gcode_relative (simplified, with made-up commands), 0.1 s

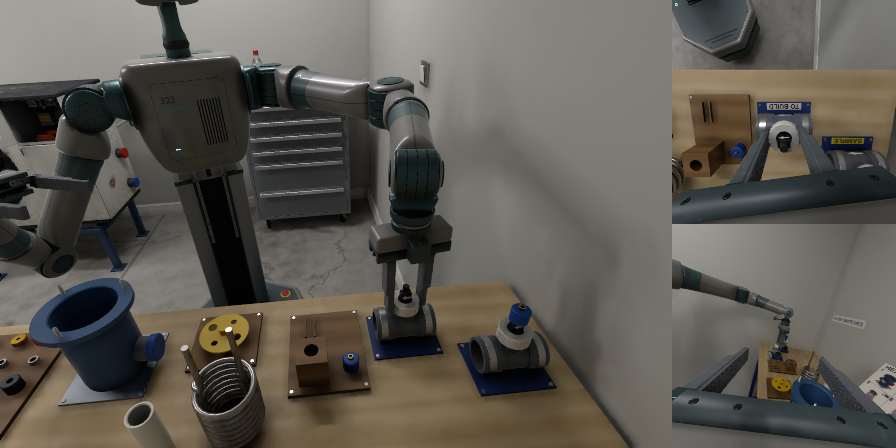R 426 -287 292, 53 84 -7, 84 -52 14, 128. L 774 262 95, 0 0 -100, 19 98 0, 52. Base. Camera 1167 -31 568, -78 32 -53, 41 91 -5

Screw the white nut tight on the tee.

T2 G91 G1 X-0.1 Y0.4 Z-0.2 A0.0 B0.0 C4.3 S62.0
